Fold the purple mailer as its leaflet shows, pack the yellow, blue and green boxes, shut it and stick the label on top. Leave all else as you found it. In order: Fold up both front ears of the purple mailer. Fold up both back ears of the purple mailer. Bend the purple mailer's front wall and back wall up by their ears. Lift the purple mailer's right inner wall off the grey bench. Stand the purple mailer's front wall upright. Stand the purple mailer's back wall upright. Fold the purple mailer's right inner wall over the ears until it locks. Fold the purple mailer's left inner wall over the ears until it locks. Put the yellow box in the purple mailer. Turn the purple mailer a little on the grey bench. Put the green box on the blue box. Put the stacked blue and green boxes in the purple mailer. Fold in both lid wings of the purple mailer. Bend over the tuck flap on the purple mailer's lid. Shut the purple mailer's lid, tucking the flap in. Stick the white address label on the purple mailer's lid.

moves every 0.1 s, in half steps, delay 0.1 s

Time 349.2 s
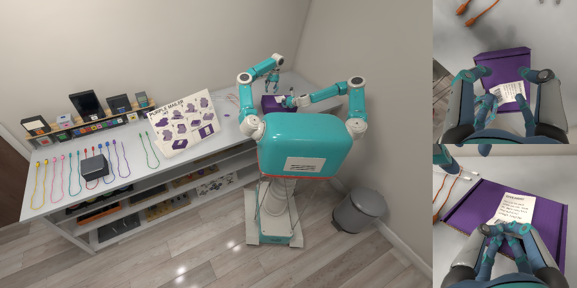C546 R621715567466558574581558492000t500494622i506500621m500506622r495500621e707658527 L597695579500600500440500580060t500537624i536500623m500463624r463500623e541658536

R488498499500496500500t496522483i479505485r530504472 L487498496500496500500
R490498498500496500500t496522483i480505485m500464461r530504472 L488498495
R493498499t496522482i479505484m502466465r531504471 L491498496500498500500
R496496500t496522483i479504484m500469472r532503469 L495496498
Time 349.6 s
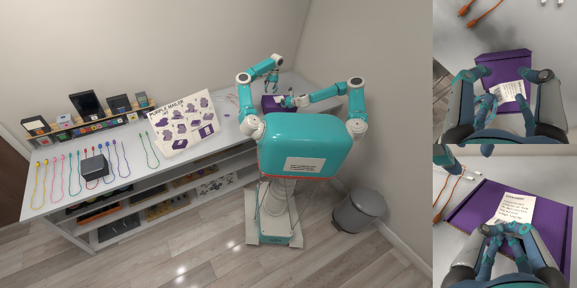C546 R619716567464558573581558494000t500494622i506500621m500506622r495500621e706659526 L595695579500600500439500579060t500537624i536500623m500463624r463500623e540659536

R497498499t496522483i479504484r532503469 L497496499
Rt496522483i479504485r531503470
Rt496522483i479504485r531503470
R499496498t496522483i479504485r531503470
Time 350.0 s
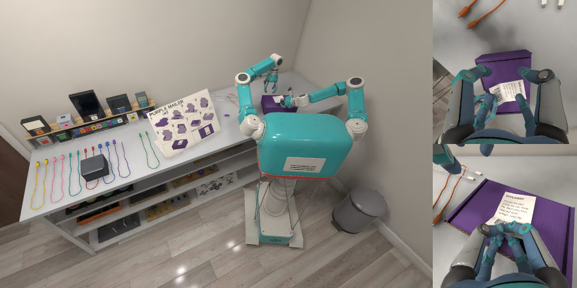C546 R618716567464558573581558494000t500494622i506500621m500506622r495500621e706659527 L595695579500600500438500579060t500537624i536500623m500463624r463500623e539659536

Rt496522483i479504485r531503470
Rt496522483i479504485r532503470 B500500500
R499498498500502500500t496522483i479504485r531503470 L511504504500496500500
R498496496t496522483i479505484m502465465r531504471 L526510507500492500500
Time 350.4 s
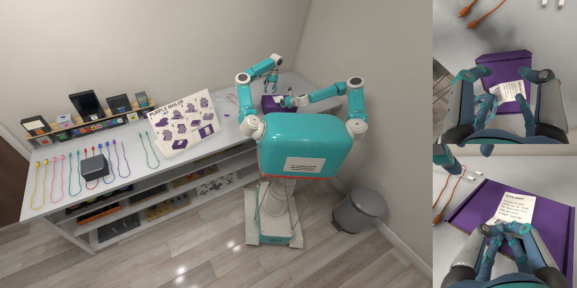C546 R618716566464558573581558494000t500494622i506500621m500506622r495500621e705659526 L595695579500600500438500578060t500537624i536500623m500463624r463500623e539659536

R496498502500504500500t496522483i479504485m500469472r531503470 L541522519500488500500
R495496503500506500500t496522483i479504485r531503470 L555528524500486500500
R493494499503508501500t496522483i479505484m502465465r531504471 L556530519502488499500
R493494499503508501500t496522483i479505485m502465465r531504472 L554532513502490499500
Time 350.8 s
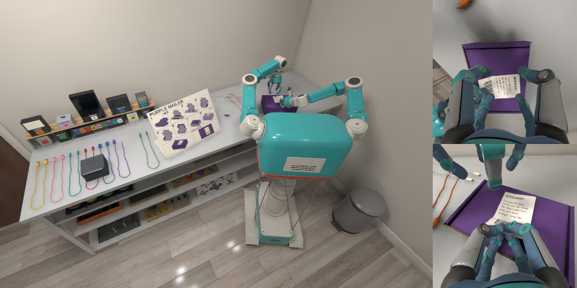C546 R617715567467558575581558491000t500494622i506500621m500506622r495500621e704659527 L605701583500600499431500572060t500537624i536500623m500463624r463500623e550661537

R493496499500506500500t496522483i479505485m502465465r530504472 L547536508
R496496500500504500500t496522483i479505485m502465465r530504472 L540536500501498502500
Rt496522483i479505485m502465464r531504471 L533534494
Rt496522483i479505485m502465464r531504471 L526532494
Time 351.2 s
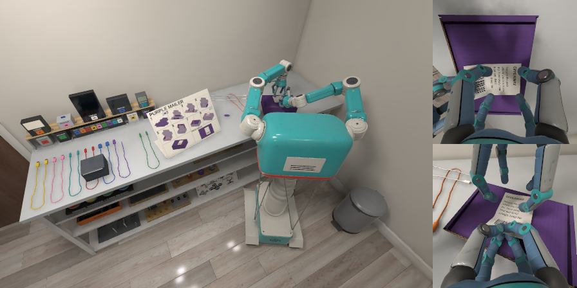C546 R616715568470557576581558488000t500494622i506500621m500506622r495500621e701659528 L615709585499600500428500570060t500537624i536500623m500463624r463500623e561666536

Rt496522483i479505485m502465464r531504472 L516526496
Rt496522483i479505485m502465464r530504472 L507520496
Rt496522483i479505485m502465464r530504472 L503518496
Rt496522483i479505485m501465464r530504472 L500514496
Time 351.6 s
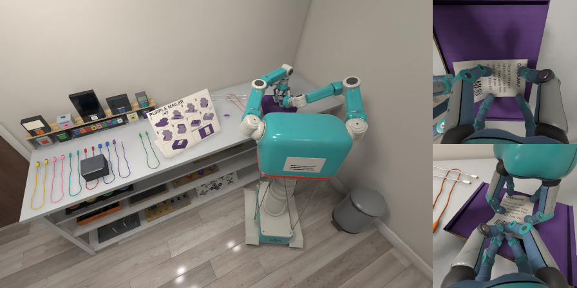C546 R616715568470557576581558488000t500494622i506500621m500506622r495500621e700659528 L618715584499600500428500570060t500537624i536500623m500463623r463500623e564669536

Rt495525480i475504481m501463458r533503466 L498514496
Rt495527476i472504476m501461453r536503461 L498514496
Rt495530473i469504471m501461450r538502455 L498514496498500501500
R499494498t495529472i469504470m501461450r538502455
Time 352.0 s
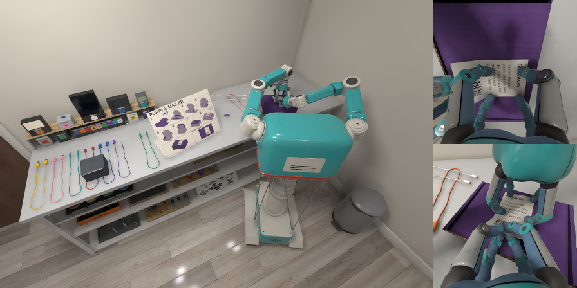C546 R616716568470557576580558488000t500494622i506500621m500506622r495500621e701660528 L618716584501600501428500570060t500537624i536500623m500464623r464500622e563670537

Rt495529473i469504471m501461450r536503460
Rt495529473i469504471m501461450r536503460 Lr499500502
Rt496526478i472502477m501463459r533502468 Lt500499499m500499500
Rt498512492i487502492m501480486r516502489
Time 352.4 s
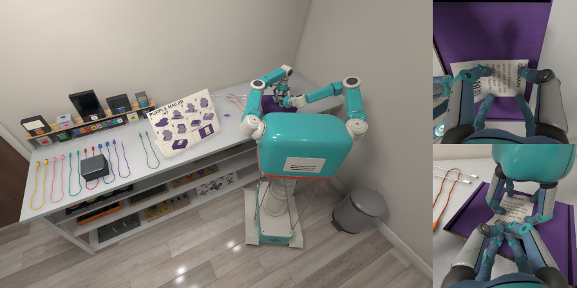C546 R616715568470557576580558488000t500494622i506500621m500506622r495500621e701660528 L618716584501600501428500569060t500537624i536500623m500464623r464500622e563670537

Rt500499500i501500500m500501500r499500500
Rt500498500i502500500m500502500r498500500
Rt500498500i503500500m500502500r497500500 Lr498500502
Rt500497499i504500500m500502499r496500500 L498512496t500501501
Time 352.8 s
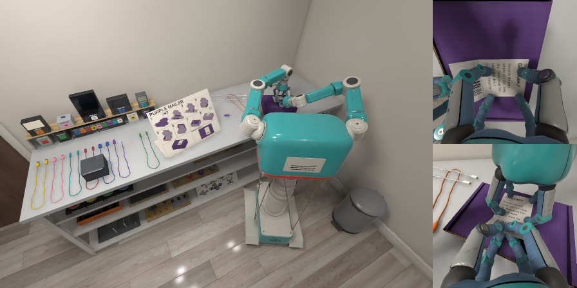C546 R617715568470557576580558488004t500491623i508500621m500509623r493500622e701659528 L618716584501600501428500570060t500536623i537500623m500463623r465500622e563670537

Rt500489500i511500501m500510499r488500500
Rt500478500i520500502m500521499r476500501 Lr497500502
Rt500477500i521500502m500527498r476500501 Lr496500502
Rt500485500m500528498r483500501
